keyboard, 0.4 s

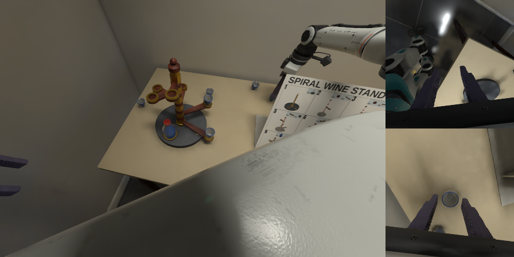R 428 488 534, 0 100 0, -68 0 -73, 53. L -366 286 69, 27 96 11, -36 0 93, 47. Base. Head -23 57. Camera 545, 0 84 54, 100 0 0

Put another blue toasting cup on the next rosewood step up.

R> f21
